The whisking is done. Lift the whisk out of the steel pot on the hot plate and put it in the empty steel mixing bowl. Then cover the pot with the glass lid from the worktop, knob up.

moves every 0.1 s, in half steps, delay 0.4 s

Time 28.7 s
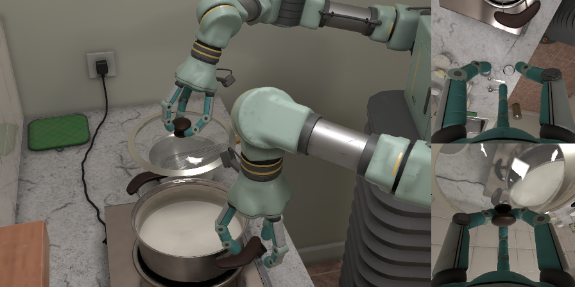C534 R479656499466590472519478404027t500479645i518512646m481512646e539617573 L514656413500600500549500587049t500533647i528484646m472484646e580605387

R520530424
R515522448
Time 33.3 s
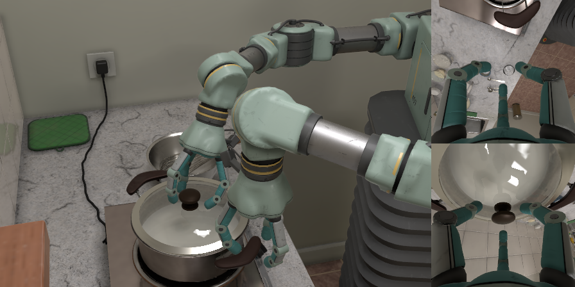C534 R485672465472588462533471410074t500449647i536521646m464521647e541629547 L514656413500600500549500587049t500533647i528484646m472484646e580605387

R573426554t500502500
R583436560
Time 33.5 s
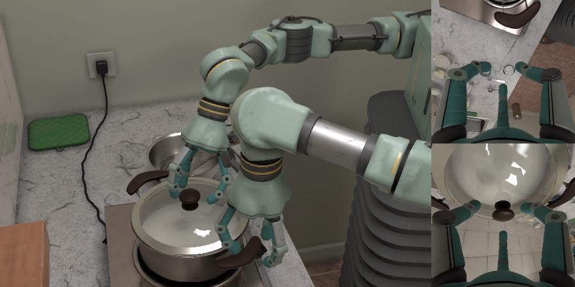C534 R486669467472588461533471410075t500449647i537522646m463521647e540627549 L514656413500600500549500587049t500533647i528484646m472484646e580605387

R587444562
R585450560
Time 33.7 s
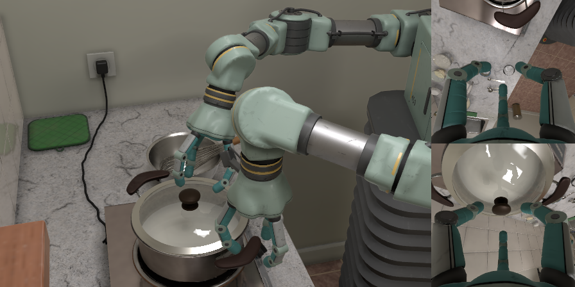C534 R489663469472588461533471410071t500455646i537522646m463522647e540623554 L514656413500600500549500587049t500533647i528484646m472484646e580605387

R575458552
R559466539
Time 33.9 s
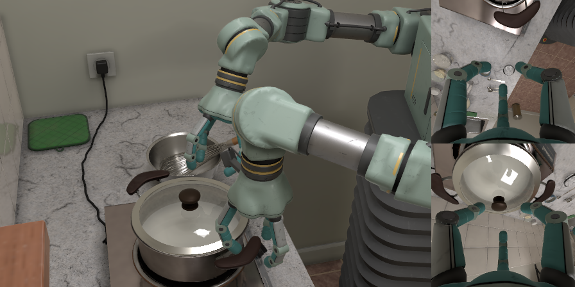C534 R495657473472588461533471410070t500456646i537522646m463522647e539619561 L514656413500600500549500587049t500533647i528484646m472484646e580605387

R539480527
R520488514
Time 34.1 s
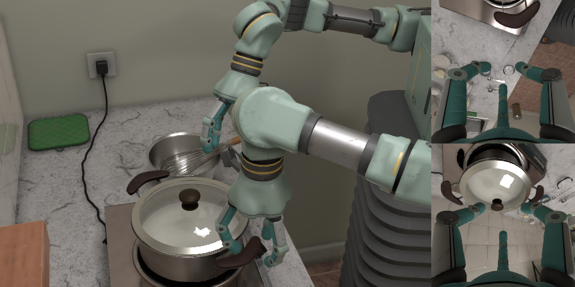C534 R503651479472588461533471410070t500457646i537522646m463522647e539615568 L514656413500600500549500587049t500533647i528484646m472484646e580605387

hold
R504496502
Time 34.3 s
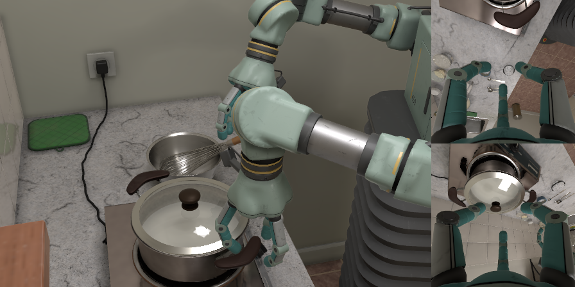C534 R510647484472588461533471410070t500457646i537522646m463522647e540612574 L514656413500600500549500587049t500533647i528484646m472484646e580605387

hold
hold
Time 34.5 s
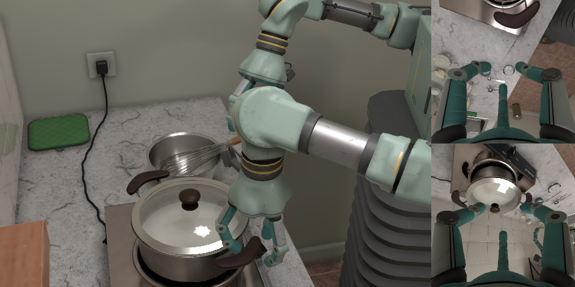C534 R514645486472588461533471410070t500457646i537522646m463522647e540611577 L514656413500600500549500587049t500533647i528484646m472484646e580605387

hold
hold
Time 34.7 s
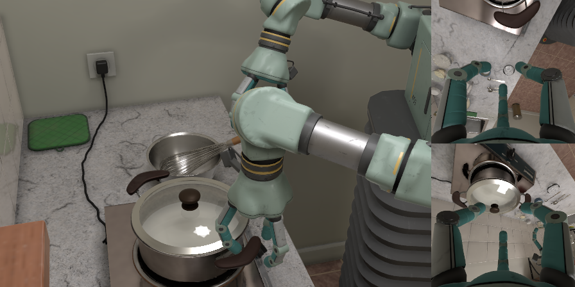C534 R514645487472588461533471410070t500457646i537522646m463522647e541610578 L514656413500600500549500587049t500533647i528484646m472484646e580605387

hold
hold
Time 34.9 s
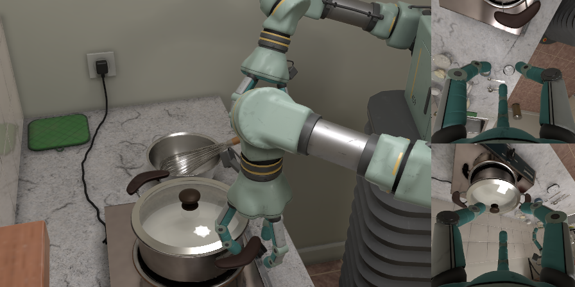C534 R514645487472588461533471410070t500457646i537522646m463522647e541610577 L514656413500600500549500587049t500533647i528484646m472484646e580605387

hold
hold
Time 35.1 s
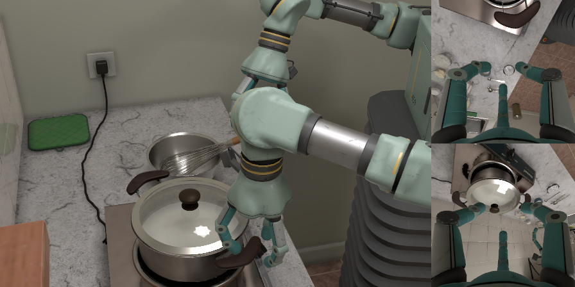C534 R514645487472588461533471410070t500457646i537522646m463522647e541610577 L514656413500600500549500587049t500533647i528484646m472484646e580605387

hold
hold
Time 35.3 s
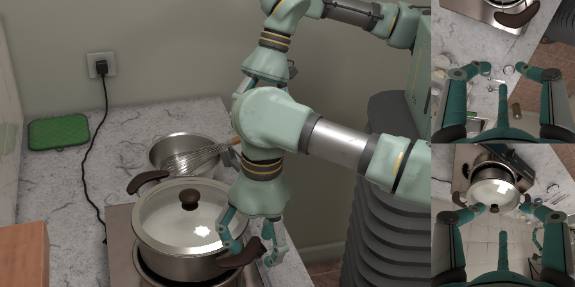C534 R515645487472588461533471410070t500457646i537522646m463522647e541610577 L514656413500600500549500587049t500533647i528484646m472484646e580605387

hold
hold
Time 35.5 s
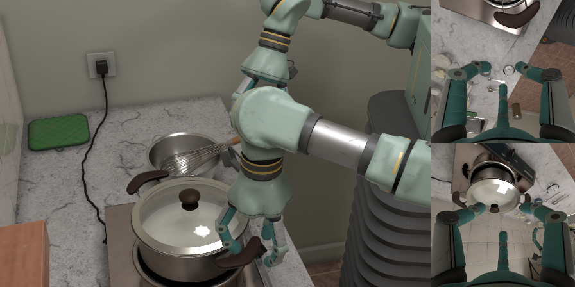C534 R514645487472588461533471410070t500457646i537522646m463522647e541610577 L514656413500600500549500587049t500533647i528484646m472484646e580605387

hold
hold
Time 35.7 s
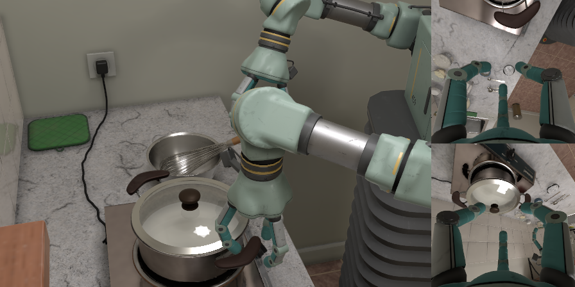C534 R514645487472588461533471410070t500457646i537522646m463522647e541610577 L514656413500600500549500587049t500533647i528484646m472484646e580605387

hold
hold
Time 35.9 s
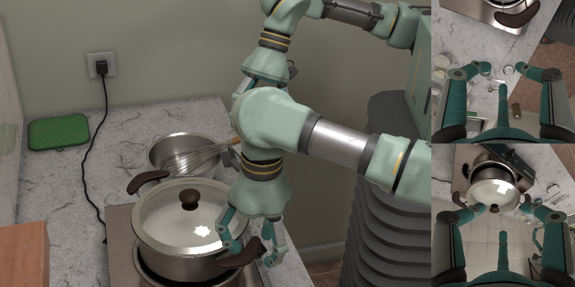C534 R514645487472588461533471410070t500457646i537522646m463522647e541610577 L514656413500600500549500587049t500533647i528484646m472484646e580605387

hold
hold
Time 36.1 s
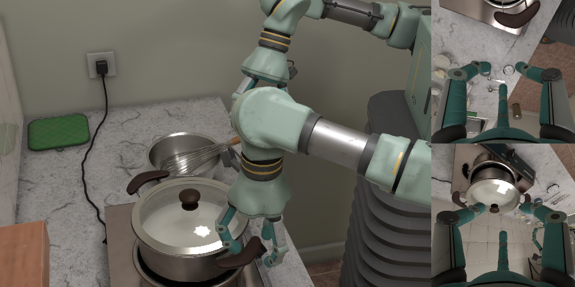C534 R514645487472588461533471410070t500457646i537522646m463522647e541610577 L514656413500600500549500587049t500533647i528484646m472484646e580605387

done
